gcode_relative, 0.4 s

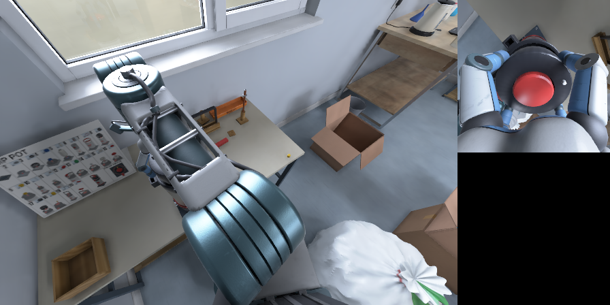R 280 285 360, 0 0 -100, 56 -83 0, 124, tips 0 -72 158, 71 0 158, 0 72 158, -71 0 158. Base. Camera 9 154 784, 53 -8 -84, -14 -99 0

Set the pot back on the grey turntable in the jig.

G91 G1 X-0.6 Y-0.2 Z-11.6 A-0.5 B0.5 C0.0 S109.8
M100 (middle) 1.0 0.0 0.0
